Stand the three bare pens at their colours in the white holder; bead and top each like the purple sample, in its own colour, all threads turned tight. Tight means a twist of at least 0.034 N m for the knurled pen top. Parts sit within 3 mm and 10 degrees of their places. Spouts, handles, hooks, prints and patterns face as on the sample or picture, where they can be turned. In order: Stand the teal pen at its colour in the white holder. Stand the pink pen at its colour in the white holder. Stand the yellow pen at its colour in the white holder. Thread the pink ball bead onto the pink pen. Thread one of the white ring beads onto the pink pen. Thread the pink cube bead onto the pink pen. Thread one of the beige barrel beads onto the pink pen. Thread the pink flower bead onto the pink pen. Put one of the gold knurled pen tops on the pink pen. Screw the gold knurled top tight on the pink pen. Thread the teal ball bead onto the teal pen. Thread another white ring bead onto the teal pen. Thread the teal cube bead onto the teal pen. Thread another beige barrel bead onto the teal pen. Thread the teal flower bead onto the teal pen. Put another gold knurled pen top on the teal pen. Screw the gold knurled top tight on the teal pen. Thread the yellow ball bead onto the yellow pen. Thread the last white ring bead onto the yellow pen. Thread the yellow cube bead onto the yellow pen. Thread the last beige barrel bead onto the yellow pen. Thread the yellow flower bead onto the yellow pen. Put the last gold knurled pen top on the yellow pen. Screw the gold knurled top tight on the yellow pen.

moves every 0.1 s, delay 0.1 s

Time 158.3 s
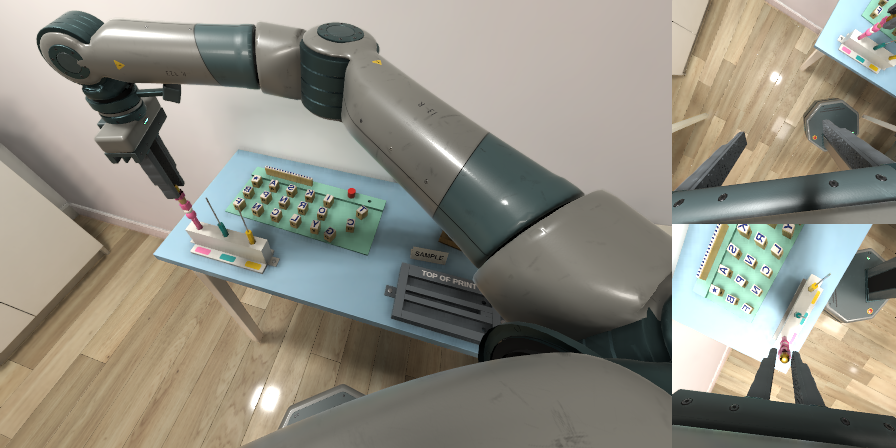C553 R415607351500600500524500403025e501545348 L361564277500600500593500535128e337534204

R502498499500430500500
R502498499499430500500
R501499499499430500500
R501499500500431500500
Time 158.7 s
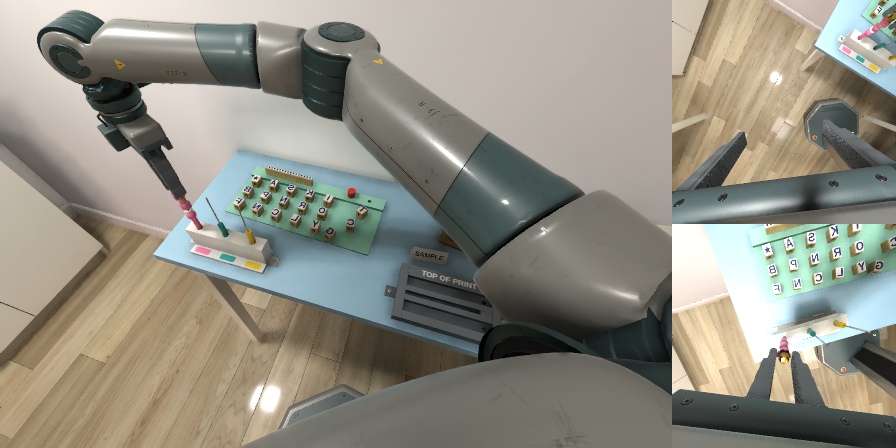C553 R415607351500600500586500449025e501545348 L361564277500600500593500535128e337534205

R501499499500431500500
R502499499500430500500
R502499499500430500500
R502499499500430500500
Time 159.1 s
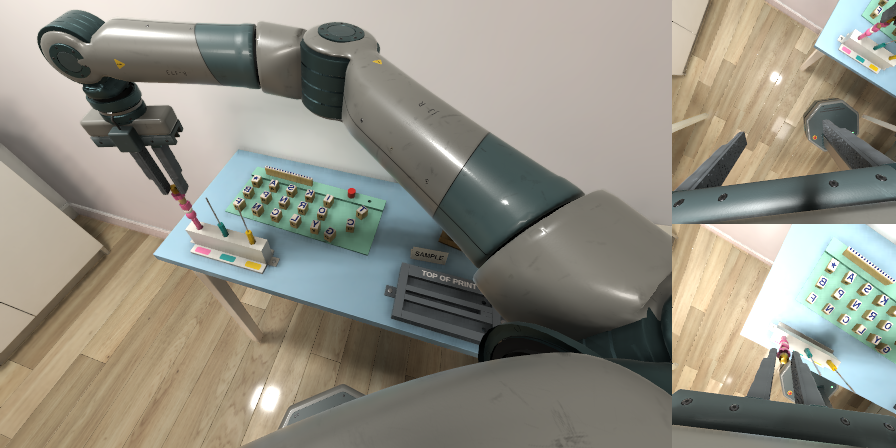C553 R415607351500600500597500526025e501545348 L361564277500600500593500535128e337534204

R502499499500430500500
R502499499500430500500
R501499499500434500500
R501499499500452500500
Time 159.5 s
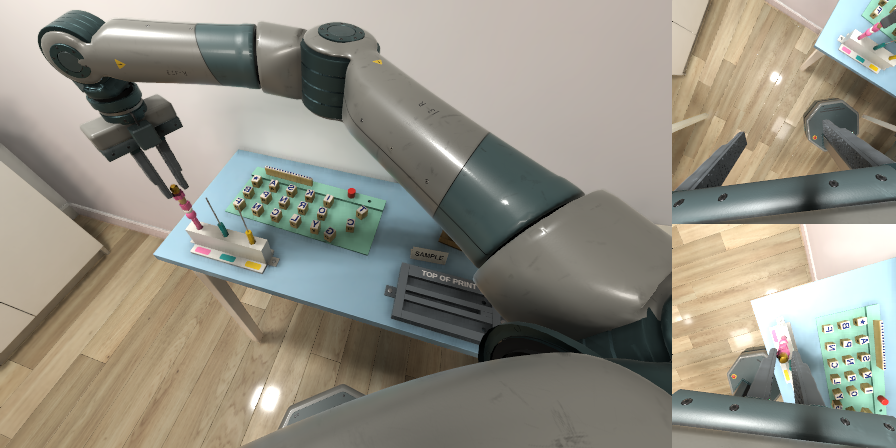C553 R415607351500600500550500587025e501545348 L361564277500600500593500535128e337534204

hold
hold
hold
hold
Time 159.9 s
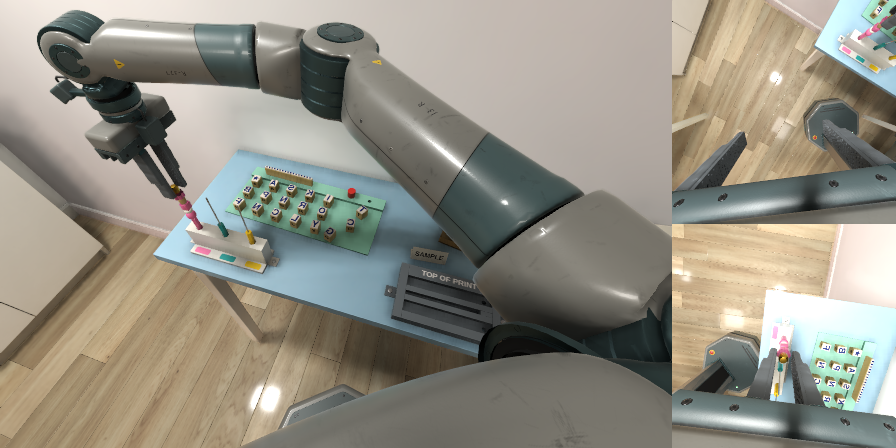C553 R415607351500600500529500596025e501545348 L361564277500600500593500535128e337534204

hold
R502499500500522500486
R502499500500544500500
R502499500500561500500
R502499499501567500500
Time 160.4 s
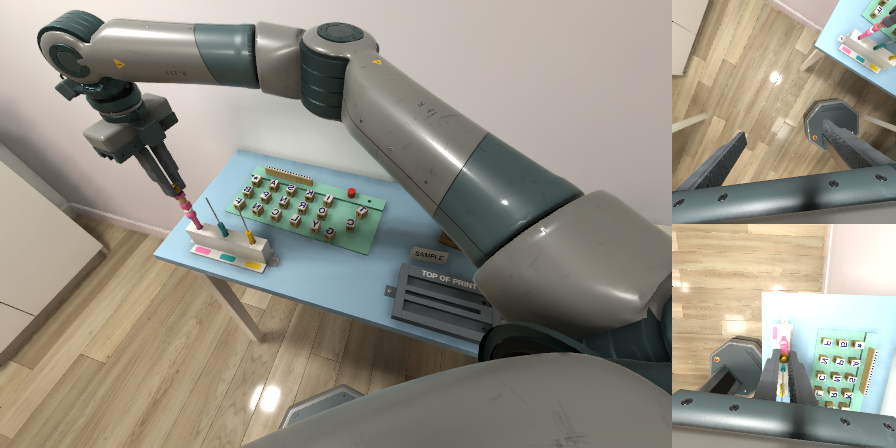C553 R415607351500600500554500584014e501545348 L361564277500600500593500535128e337534205

R502499499501569500495e497504498
R502499499501570500500
R502499500500570500500
R502499500500570500500
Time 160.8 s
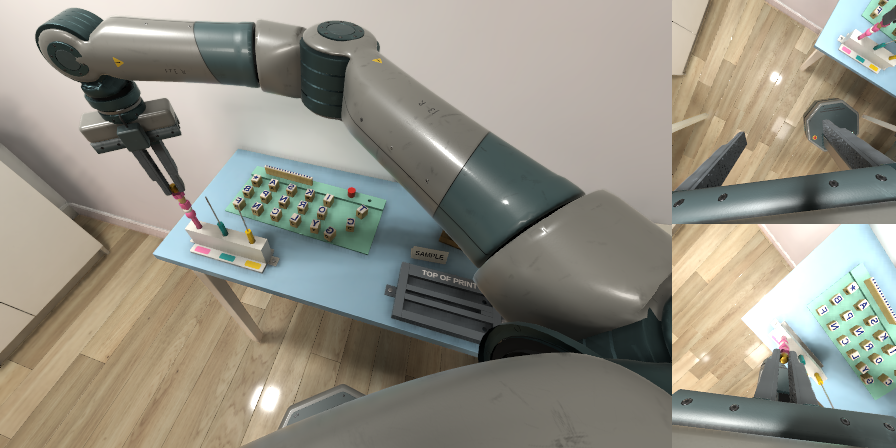C553 R415606351500600500598500521014e501545348 L361562277500600500593500536128e337533205

R502499500500570500500
R502499499501570500500
R502498499501570500500
R502498499501570500500
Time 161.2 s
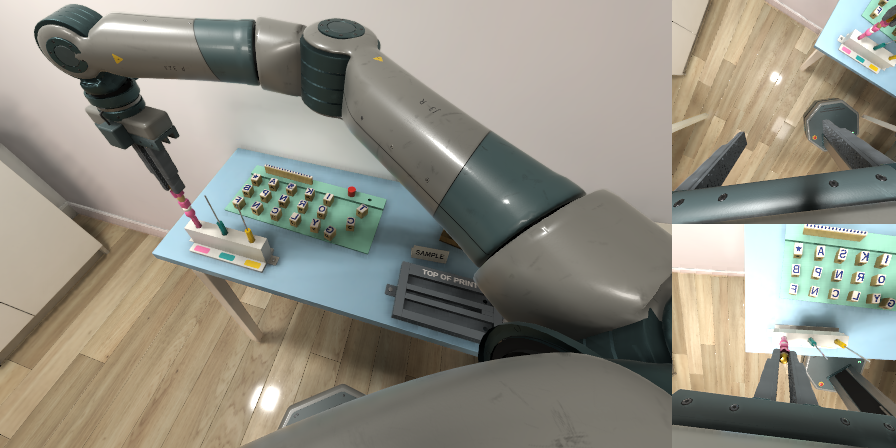C553 R415606352500600500584500445014e501544348 L361562277500600500593500535128e337533205

R502498499500570500500
R502499499500570500500
R502499499500570500500
R502499499500570500500e498504499
